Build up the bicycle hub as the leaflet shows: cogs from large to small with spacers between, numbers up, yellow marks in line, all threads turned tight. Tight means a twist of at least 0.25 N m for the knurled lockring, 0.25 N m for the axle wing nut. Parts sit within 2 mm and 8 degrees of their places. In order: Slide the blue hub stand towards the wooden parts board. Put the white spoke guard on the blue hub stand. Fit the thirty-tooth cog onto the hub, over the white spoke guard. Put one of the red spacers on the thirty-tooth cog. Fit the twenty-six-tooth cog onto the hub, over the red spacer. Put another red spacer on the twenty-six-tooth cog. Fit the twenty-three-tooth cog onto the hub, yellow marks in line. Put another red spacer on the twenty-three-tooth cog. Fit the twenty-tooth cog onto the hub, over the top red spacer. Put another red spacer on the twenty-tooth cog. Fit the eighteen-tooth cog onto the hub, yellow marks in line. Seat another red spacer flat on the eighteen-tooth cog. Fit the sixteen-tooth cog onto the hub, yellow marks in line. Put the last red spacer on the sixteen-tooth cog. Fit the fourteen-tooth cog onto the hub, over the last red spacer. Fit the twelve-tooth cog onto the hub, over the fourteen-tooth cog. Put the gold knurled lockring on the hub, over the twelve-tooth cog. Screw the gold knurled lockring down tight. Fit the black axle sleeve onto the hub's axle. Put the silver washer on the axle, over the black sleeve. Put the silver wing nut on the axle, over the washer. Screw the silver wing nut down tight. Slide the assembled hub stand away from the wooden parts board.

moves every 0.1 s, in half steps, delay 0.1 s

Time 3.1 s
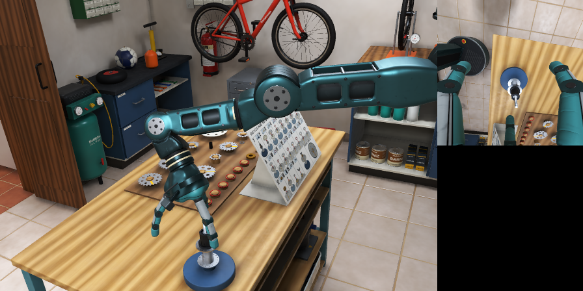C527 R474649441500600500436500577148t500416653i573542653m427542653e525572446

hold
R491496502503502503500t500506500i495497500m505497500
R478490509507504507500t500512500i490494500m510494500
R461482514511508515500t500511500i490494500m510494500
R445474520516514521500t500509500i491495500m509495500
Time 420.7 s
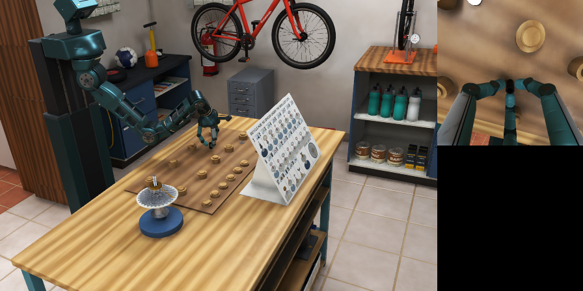C527 R477706665500600500442500418020t500482652i516509652m484509652e412686656

Rt500504500i496498500m504497500
Rt500504500i496498500m504497500
Rt500501499i499499499m502499499
Rt500503498i495497497m505497497
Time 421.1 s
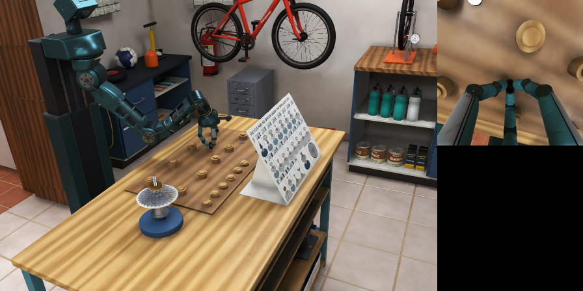C527 R477706665500600500442500418013t500485653i513507653m487507653e413685656

Rt500506497i491495495m509495495
Rm508495495
Ri493496496
hold
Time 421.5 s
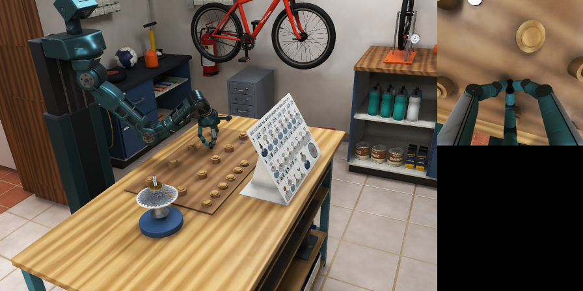C527 R477706665500600500442500418011t500486652i512507652m488507652e412686656

Rm507496496
hold
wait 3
R500498500
R500496500
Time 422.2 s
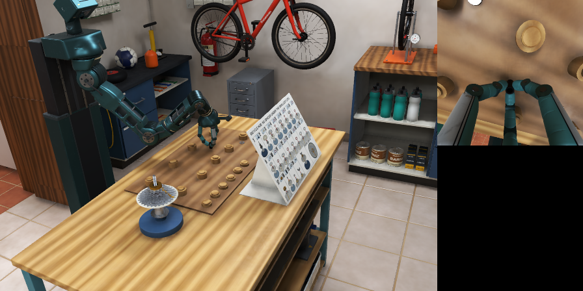C527 R477706665500600500442500418011t500486652i512507652m488507652e412686656

R499486498
R500474496
R504456485500502500500
R508440467500508500500
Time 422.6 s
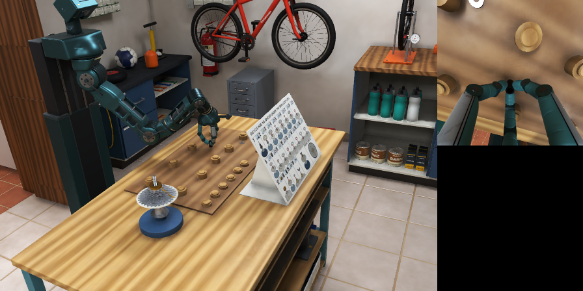C527 R477703665500600500442500418011t500486652i512507652m488507652e414684656

R515442435500516500500
R520454408498520501500
R518460396498524501500
R514462395500524500500
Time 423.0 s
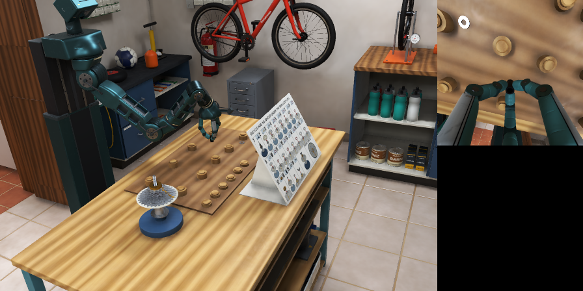C527 R480691652500600500434500425011t500486652i512507652m488507652e420678649

R507462396500524500500
R504462394499524498500
R498462394499522498500
R493462394500522500500
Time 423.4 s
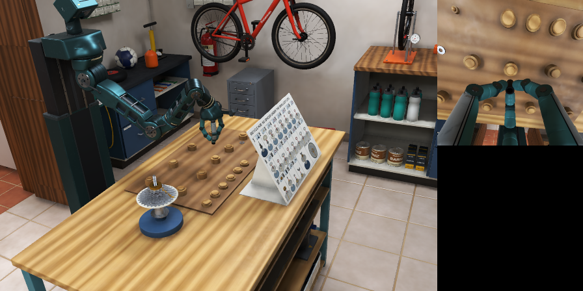C527 R482683629500600500422500438011t500486652i512507652m488507652e423670636

R489462394498522501500
R485464396498522501500
R479464397500522500500
R474464397499522498500
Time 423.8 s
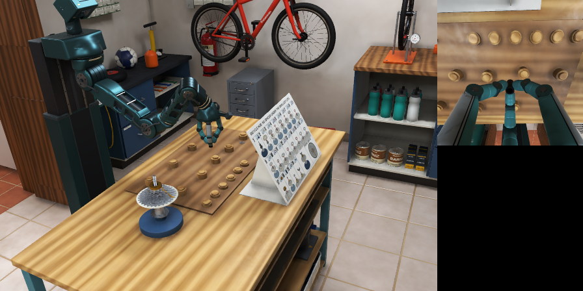C527 R479675606500600500412500452011t500486652i512507652m488507652e422661623

R471464399497522499500
R466464399498522501500
R463464400500522500500
R457466403499522498500
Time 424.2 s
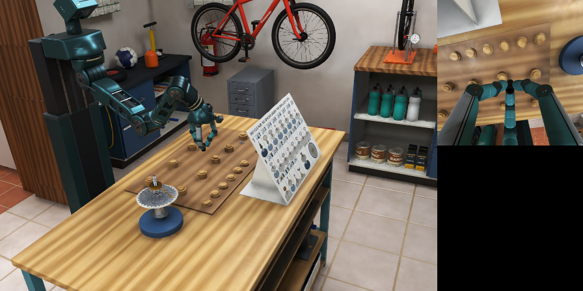C527 R473667584500600500406500467011t500486652i512507652m488507652e419653611

R453468403497522499500
R449472405498522501500
R444476407500522500500
R440480409500522500500
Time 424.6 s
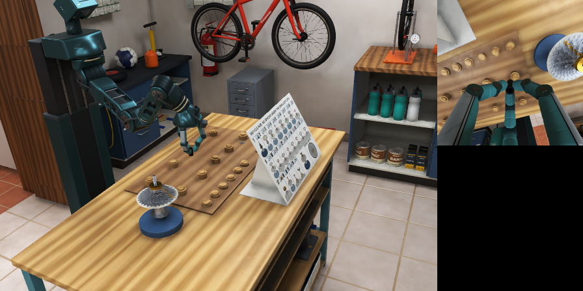C527 R463661563500600500401500483011t500486652i512507652m488507652e412643600

R434486410498520501500
R431490413497520499500
R429494419499520498500t500506497i494495497m506496497
R433496426500520500500i494495497m506496497
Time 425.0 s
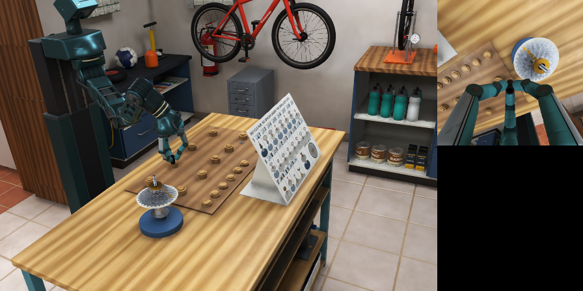C527 R451658546500600500400500497011t500486652i512507652m488507652e403636590

R449498445498514501500i494495497m506496497
R468498467498510501500i494495496
R487500486i493495496
Ri493495496
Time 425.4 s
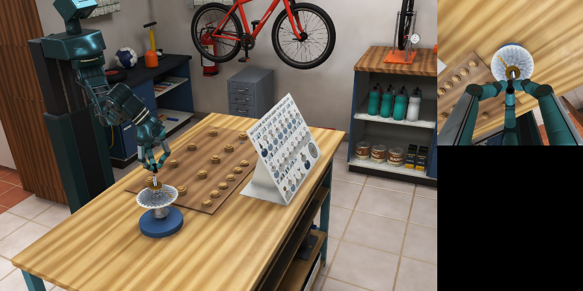C527 R438657531500600500401500510011t500486652i512507652m488507652e395631585

R500500500i494495496m507496496
Ri494495496
Ri494495496
Ri494495497
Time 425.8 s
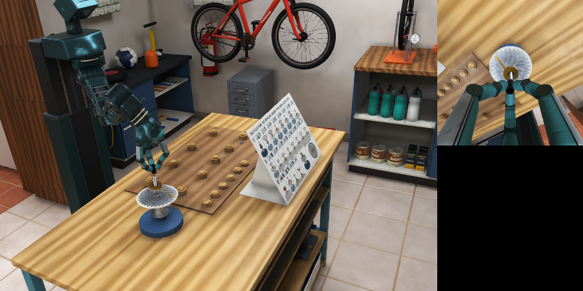C527 R437657531500600500401500511011t500486652i512507652m488507652e395630585

Ri494495497
Ri494495497
Ri493495497m506496497
Ri493495496m506496497
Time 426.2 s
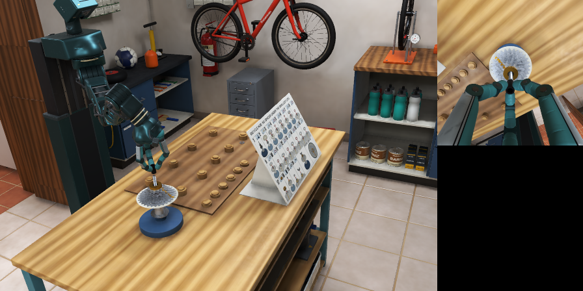C527 R437657531500600500401500511011t500486652i512507652m488507652e395631585

Ri494495496
Ri494495496
R498502501499500498500i494495496
R497504499i494495497m507496497
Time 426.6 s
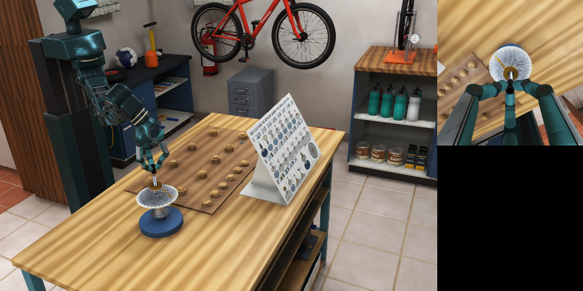C527 R437657531500600500401500511011t500486652i512507652m488507652e395631585

R497508499i494495497
R500508500i494495497
R500508500i494495496
Ri494495496
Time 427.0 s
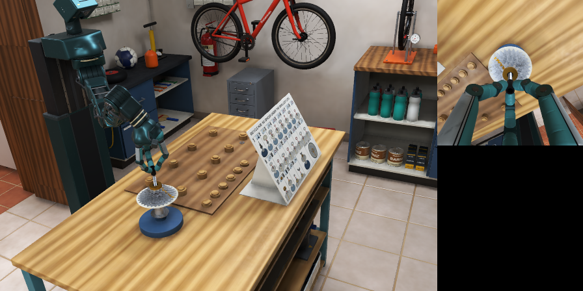C527 R437659531501600500401501511011t500486652i512507652m488507652e394632585

R500504500i494495496
Ri494495497
R500504500i494495497
Ri494495497m507496496
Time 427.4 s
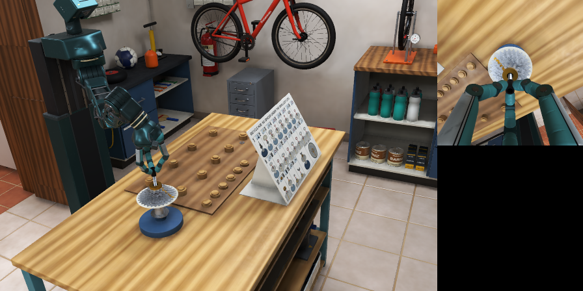C527 R437660530501600500401501511011t500486652i512507652m488507652e394633585

Ri494495497
Ri494495497
Ri494495496
Ri494495496
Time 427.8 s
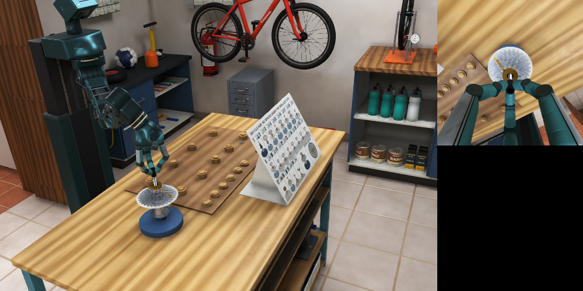C527 R437660530501600500401501511011t500486652i512507652m488507652e394633585

Ri494495496
Ri494495497
Ri494495497
Ri494495497
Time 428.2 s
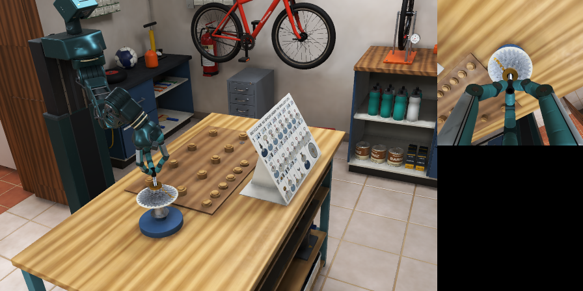C527 R437660530501600500401501511011t500486652i512507652m488507652e394633585

Ri494495496
Ri494495496
Ri494495496
R500502500i494495497
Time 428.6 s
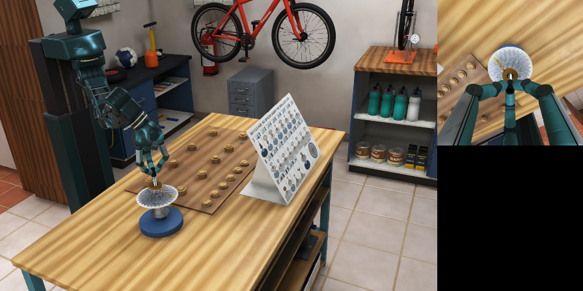C527 R437660530501600500401501511011t500486652i512507652m488507652e394633585

R500506500i494495497
R500512500i494495497
R501518502502500499500i494495497
R501526502i494495497
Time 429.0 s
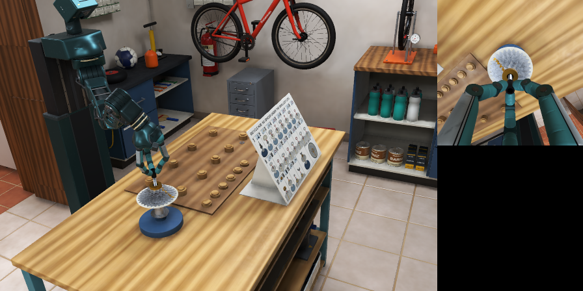C527 R437661530501600500401501511011t500486652i512507652m488507652e394634586

R500532500i494495497
R500532500i494495496
R498528501i494495496
R500522500i494495496
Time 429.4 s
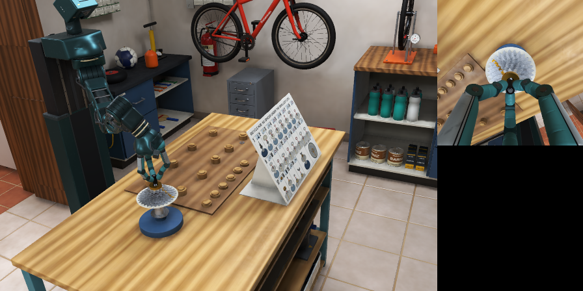C527 R437667531501600500401501511011t500486652i512507652m488507652e394638586

R500514500i494495497
R500508500i494495497
Ri494495497
Ri494495497
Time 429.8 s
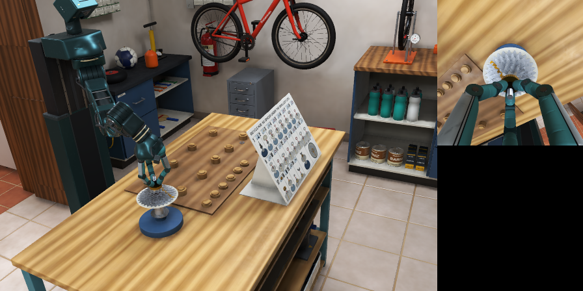C527 R437671531501600500401501511011t500486652i512507652m488507652e394641587

Ri494495497
Ri494495497
Rt500504498i495496498m505497498
Rt500501499i498499499m502499499
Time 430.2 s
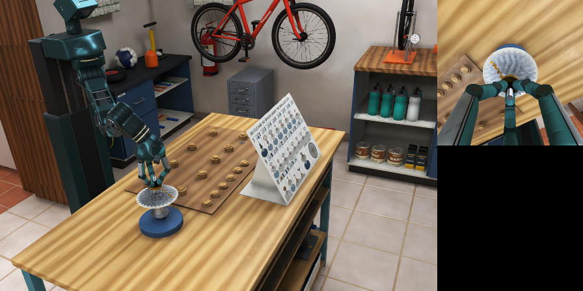C527 R437671531501600500401501511011t500486652i512507652m488507652e393641587

R501500502503498501500t500499500i501500500m499500500
Rt500499500i501501500m499501500
R500500500t500498500i502501500m498501500
Rt500498500i502501500m498501500
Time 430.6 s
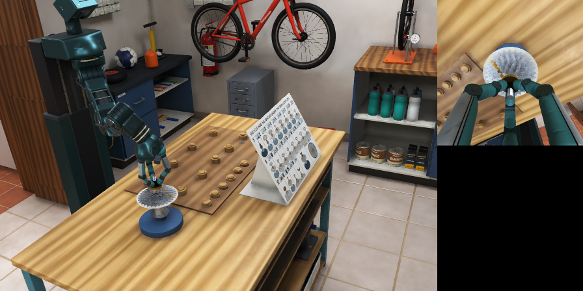C527 R437671531501600502400500510014t500485652i513508652m487508652e394640587

Rt500495500i505503500m495503500
hold
hold
Rt500498500
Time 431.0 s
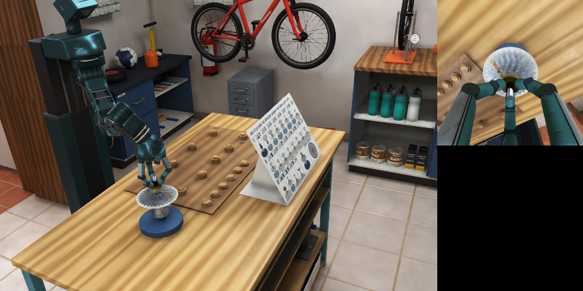C527 R437671531501600502400500510023t500480652i517510652m483510652e394639586

hold
R500498500t500497500i503502500m497502500
R500484500498498501500t500496500i504502500m496502500
R500468500
R501452502497500499500
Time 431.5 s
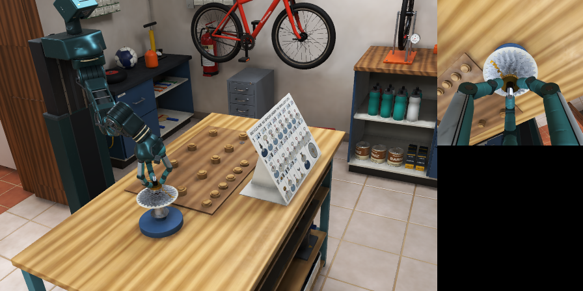C527 R437670531500600501400500509031t500476652i520512652m480512652e394639586

R501446502
R500454500
R500468500
R498484501
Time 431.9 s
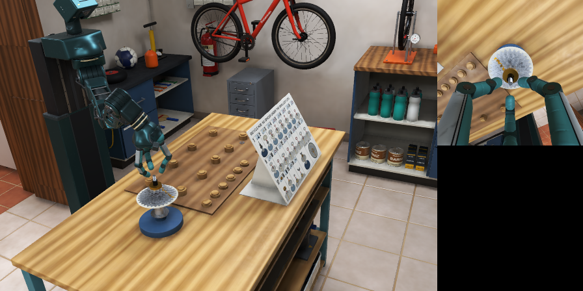C527 R437660531501600500400501509035t500475652i522513652m478513653e394633585

hold
R500500500
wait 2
Rt500491503i507504502m493504502
Rt500475505i524514505m477514505
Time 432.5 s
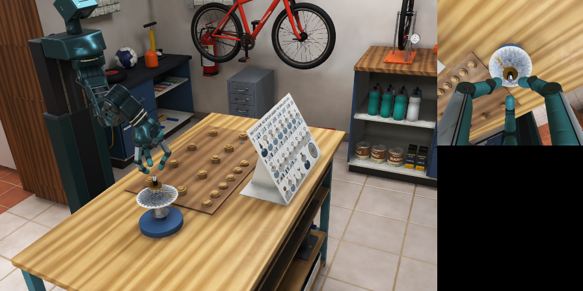C527 R437658531501600500400501509035t500475652i522513652m478513653e394631585

Rt500457504i540523503m462522503
Rt500455498i540523498m460523498
Rt500466495i530517495m469518495
Rt500483496
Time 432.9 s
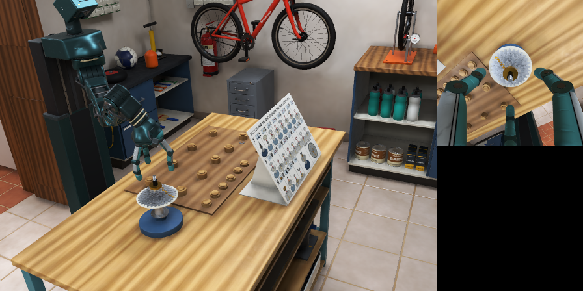C527 R437658531501600500400501509115t500434657i557533657m444532657e394631585

Rt500492498
Rm498501499
hold
R510500506t500513500i496497500m505497500
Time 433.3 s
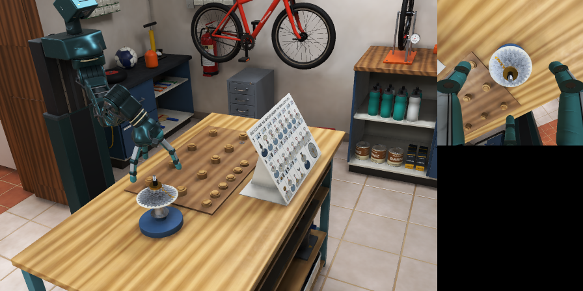C527 R437658531501600500400501509148t500416653i572542653m427542653e394631585

R528500520500498500500t500514500i491495500m509495500
R548502539500494500500i490494500m510494500
R567504556500492500500t500506499i491495499m509495499
R578506569501492502500t500505500i491495500m509495500
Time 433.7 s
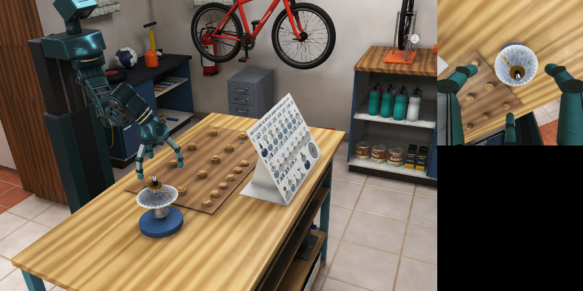C527 R442658535501600500400501507130t500429653i564537653m436537653e398633587

R580510572501492502500t500505500i490494500m510494500
R576514574500492500500t500505500i490494500m510494500
R571516577499492498500t500506500i490494500m510494500
R567520579500492500500t500507500i490494500m510494500
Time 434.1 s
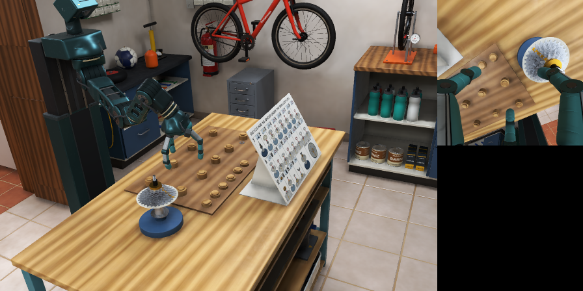C527 R459660550500600500400500501108t500435653i553531653m447530653e408638595

R566524581500492500500t500508500i490494500m510494500
R564528582500492500500t500508500i490494498m510494498
R561530584500490500500t500508500i490494493m510494493
R558528583500490500500t500508500i490494488m510494488
